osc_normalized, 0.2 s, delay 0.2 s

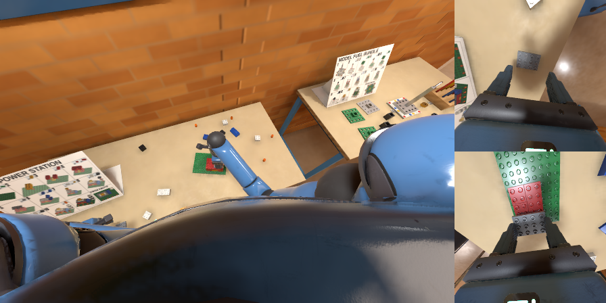R 399 -36 827, 0 0 -100, 96 -27 0, 56. L 176 498 831, 0 0 -100, -98 -18 0, 70. Base. Camera 90 -13 1582, 42 -9 -90, -22 -98 0

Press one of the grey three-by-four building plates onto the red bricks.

[0.001, 0.000, -0.033, 0.000, 0.000, 0.000, 0.00, 0.000, 0.000, 0.000, 0.000, 0.000, 0.000, -0.49, 0.000, 0.000, 0.000]
